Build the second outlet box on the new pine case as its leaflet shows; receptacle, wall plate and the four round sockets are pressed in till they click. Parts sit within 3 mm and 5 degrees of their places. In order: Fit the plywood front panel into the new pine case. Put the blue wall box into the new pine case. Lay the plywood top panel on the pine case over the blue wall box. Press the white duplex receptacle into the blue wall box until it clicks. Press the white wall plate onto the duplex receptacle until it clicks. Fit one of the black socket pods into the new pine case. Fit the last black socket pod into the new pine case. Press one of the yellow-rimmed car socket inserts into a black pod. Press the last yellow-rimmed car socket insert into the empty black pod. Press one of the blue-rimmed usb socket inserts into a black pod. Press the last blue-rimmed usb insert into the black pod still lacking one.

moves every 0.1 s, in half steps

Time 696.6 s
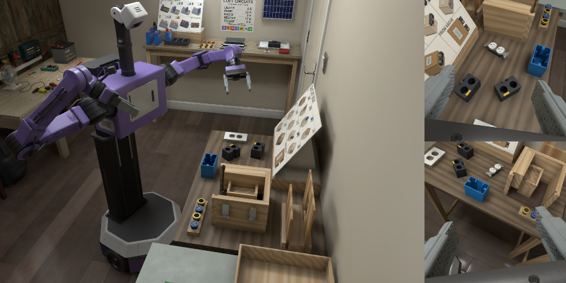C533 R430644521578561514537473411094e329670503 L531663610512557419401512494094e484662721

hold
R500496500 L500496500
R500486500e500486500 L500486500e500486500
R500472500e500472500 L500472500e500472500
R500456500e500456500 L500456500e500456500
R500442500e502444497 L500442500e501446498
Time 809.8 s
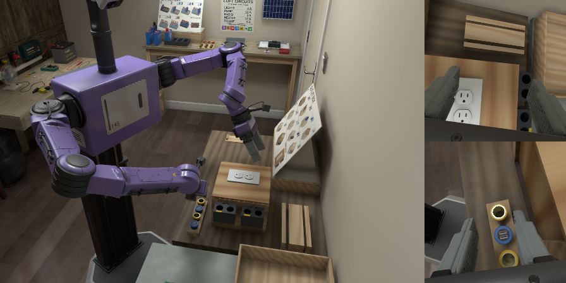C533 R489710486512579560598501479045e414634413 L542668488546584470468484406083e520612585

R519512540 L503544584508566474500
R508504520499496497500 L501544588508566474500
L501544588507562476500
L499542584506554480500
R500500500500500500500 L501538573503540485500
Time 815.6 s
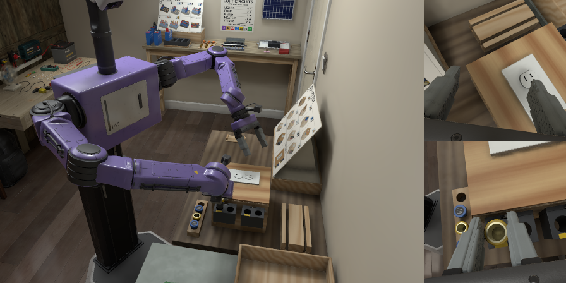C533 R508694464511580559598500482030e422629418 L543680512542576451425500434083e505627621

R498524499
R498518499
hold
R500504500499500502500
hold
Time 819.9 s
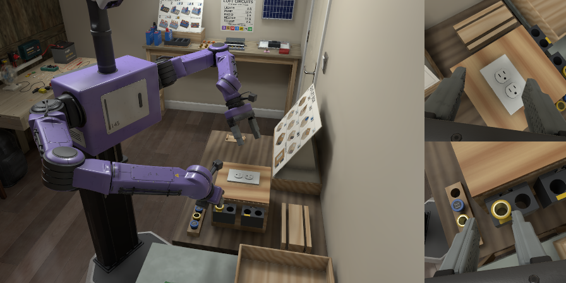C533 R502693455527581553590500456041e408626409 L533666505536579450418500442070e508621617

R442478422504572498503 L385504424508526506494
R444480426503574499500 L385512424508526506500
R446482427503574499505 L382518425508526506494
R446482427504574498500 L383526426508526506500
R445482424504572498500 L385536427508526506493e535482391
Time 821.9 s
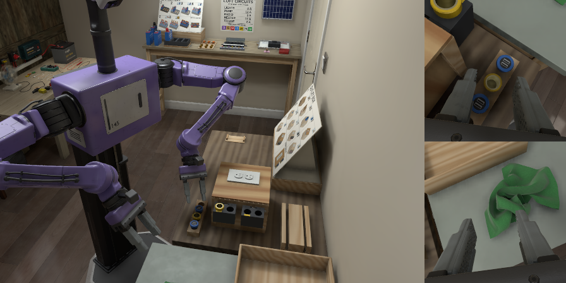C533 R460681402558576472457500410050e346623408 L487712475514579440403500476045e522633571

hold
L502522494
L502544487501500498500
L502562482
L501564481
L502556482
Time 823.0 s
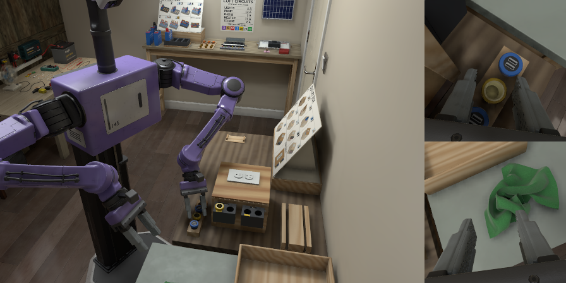C533 R460681402558576472457500410050e346623408 L488726470515579441403500476045e521642564

hold
L500500500500500500460
L500500500500500500460
L500500500500500500470
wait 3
L500478500
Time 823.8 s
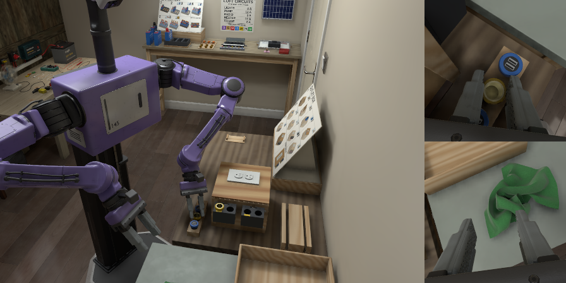C533 R460681402558576472457500410050e346623408 L488726470515579441403500476030e521642564

L500454500
L502420501e509454516
L500398500e510444521
L502378501e507432522
L502368501
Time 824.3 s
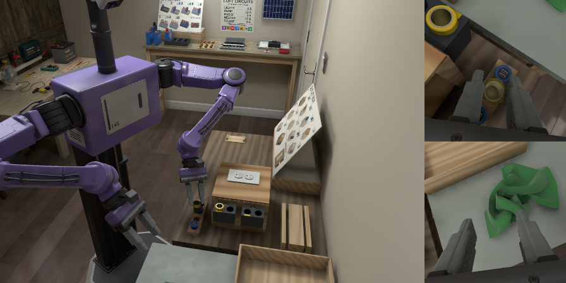C533 R460681402558576472457500410050e346624408 L488708470515579440403500476030e522633567

L507362504
L516364508
L538380519
L565404525502500501500
L593440512
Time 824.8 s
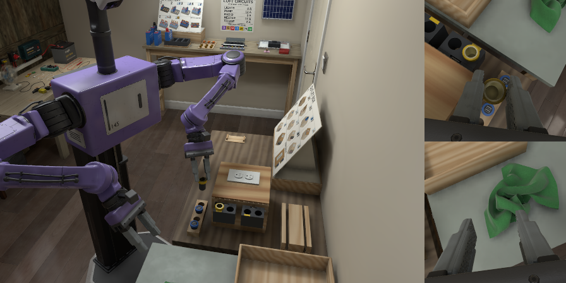C533 R460681402558576473457500410050e346624408 L495684473515579441403500476030e522618577

L614470488
L623490460
L625500440
L621502428501500498500
L616506424
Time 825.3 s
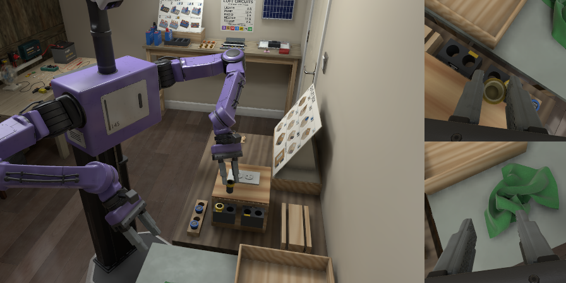C533 R460681402558576472457500410050e346624408 L519682464514580442403500477030e522617578

L601522433
L580540446
L551554467
L528554483
L511540495
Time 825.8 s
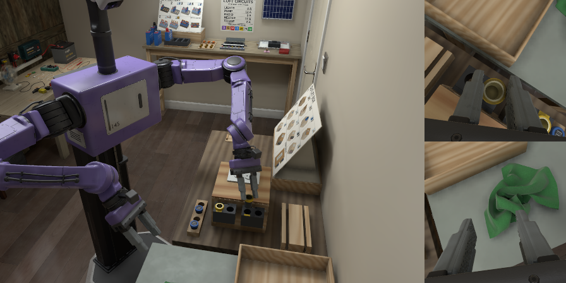C533 R461681402558576472457500410050e346624408 L532690455515580442403501476030e522621568

hold
L500508500
hold
hold
hold
L498506499
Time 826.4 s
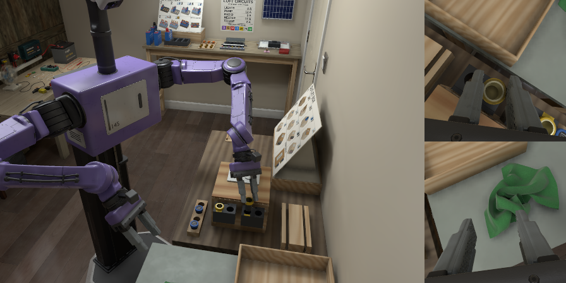C533 R460681402558576472457500410050e346624408 L532692455515580442403501476030e522623567

L496514499502498501500
L497520501
L497520501
L500520500
L500518500
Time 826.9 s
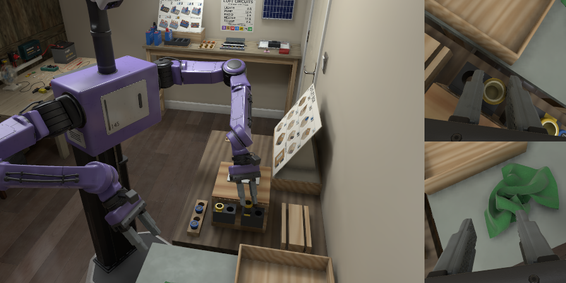C533 R460681402558576472457500410050e346624408 L532696455515580442403501476030e522624566

L500514500
hold
hold
hold
hold
L500510500
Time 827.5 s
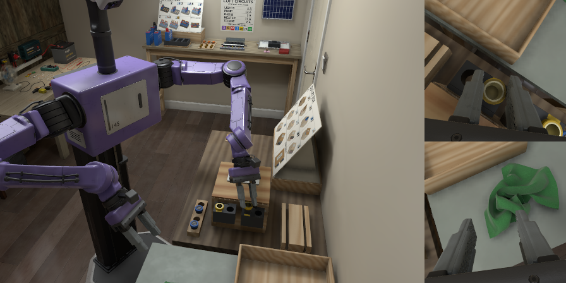C533 R460681402558576472457500410050e346624408 L532697455515580442403501475030e522625565

L500522500
L500530500
L500530500
L500526500
L499522497
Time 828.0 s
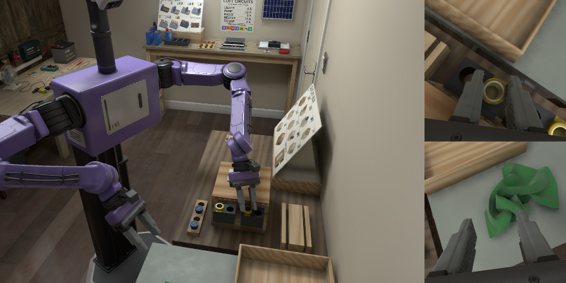C533 R460681402558576472457500410050e346624408 L532702455515580442403500476030e522627564

L501520496
L501522496
L501524496
L502522497
L501514498
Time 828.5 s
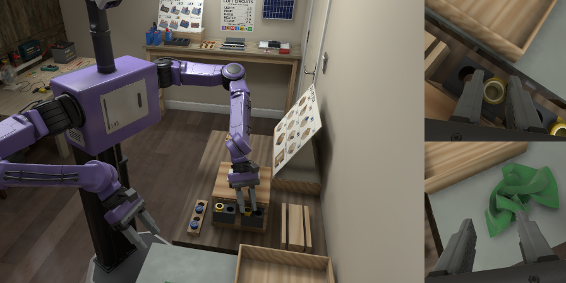C533 R460680402558576472457500410050e346624408 L532703455516580442403501475030e522628564

L500504500
L500498500
L500492500
hold
hold
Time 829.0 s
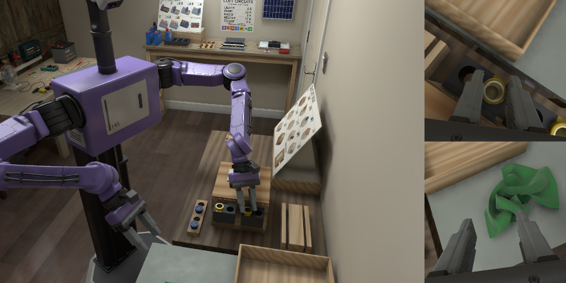C533 R461681402558577472457500410050e346624408 L532703455515580442403500476030e522627564

hold
hold
hold
hold
L500504500
L500508500
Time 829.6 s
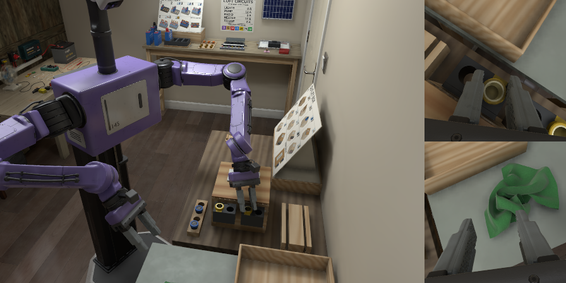C533 R460681402558576472457500410050e346624408 L532702455515580442403500476030e522627564

hold
L500506500500500500512
hold
L500502500
hold
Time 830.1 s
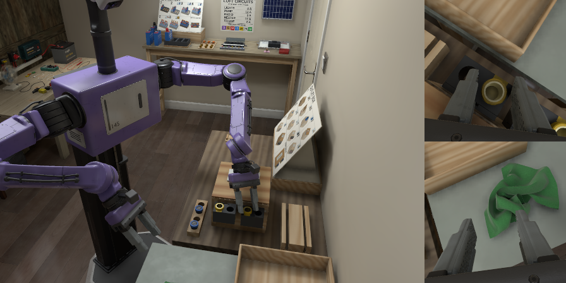C533 R460681402558576472457500410050e346624408 L532703455515580442403501476042e522628564

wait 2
R507508522502498501500 L500480500
R515516546502496501500 L501456503e502486516
R525530580501494503500 L503426509498494499500
R533538605501490503500 L506410523497488501500
R538544622502488504500 L511408551497480501500
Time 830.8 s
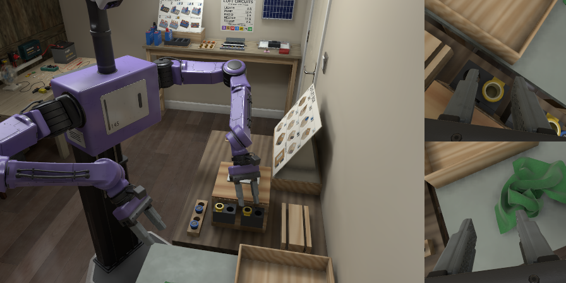C533 R464685412558577474460500408050e353621406 L532694456517580442404501473042e522624568

R541546629502488504497 L517420582497474501500
R541548632502486504500 L521444608498470499500
R540550633501486506500 L526466626498468499503
R539550635501486506500 L525484635497468498500
R540548633502486504500e642512512 L525490638496468499506
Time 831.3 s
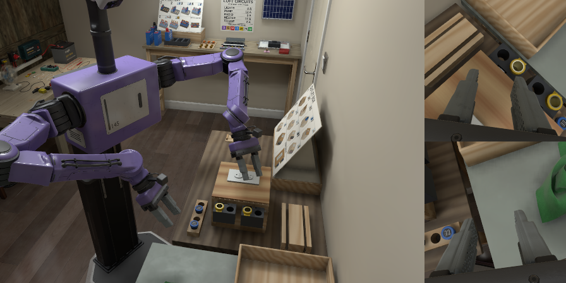C533 R472694438557580480468499405047e379617403 L536682476529578445411501455042e520619588

R540548633504484505500e640522525 L525494638496468499500
R540548633504484505500e638530535 L526496636498468499508
R541548632502486504500 L523496627498472499500
R540548631502486504500 L520496613500478500500
R536544621502488504500 L515498592500486500500
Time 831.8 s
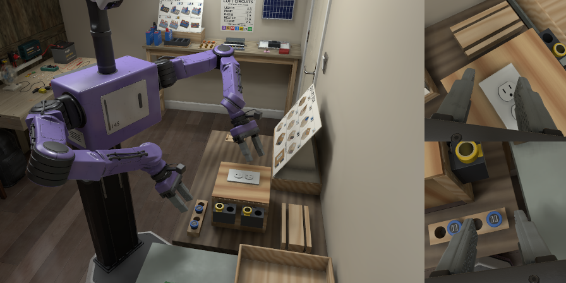C533 R481705464556582487478500403047e408622410 L542681503540577450422500438050e511623612

R532540609502490504500 L511500570500490500500
R527532588 L507500543
R521524569
R512514542
R505508521500498500500
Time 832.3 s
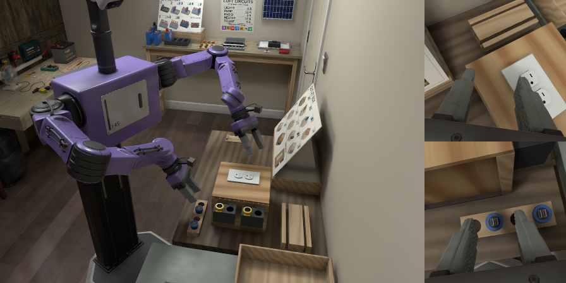C533 R487711482555583490482500402047e424628420 L543681512542577451425500434050e505626620

hold
hold
hold
R503516499
R508532498
